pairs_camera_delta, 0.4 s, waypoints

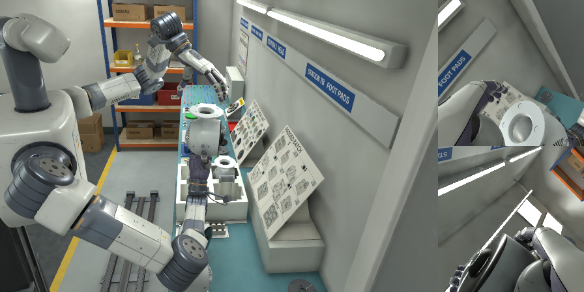R -41 -20 1003, 7 -84 -54, 6 -54 84, 96, tips 14 -24 117, 21 113 120, 4 113 122, -12 111 120, -28 105 102. L -55 -146 920, 3 90 44, -92 -15 36, 96, tips 16 23 117, 21 -117 118, 4 -117 119, -13 -117 115, -28 -114 95. Base. Camera 929, 4 -88 -47

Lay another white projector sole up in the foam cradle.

R: position x=-9 y=-1 z=+0 rotation rx=-0.1 ry=+1.8 rz=-3.8 thumb thumb_x=-3 thumb_y=+22 thumb_z=+6 index index_x=-1 index_y=-13 index_z=+4 middle middle_x=+0 middle_y=-11 middle_z=+2 ring ring_x=+1 ring_y=-13 ring_z=+4 | L: position x=+0 y=+0 z=+0 thumb thumb_x=+0 thumb_y=+0 thumb_z=+0 index index_x=+0 index_y=+0 index_z=+0 middle middle_x=+0 middle_y=+1 middle_z=+0 ring ring_x=+0 ring_y=+0 ring_z=+0 little little_x=+0 little_y=+0 little_z=+0 | base forward=+0 left=+0 turn_left=+0.0
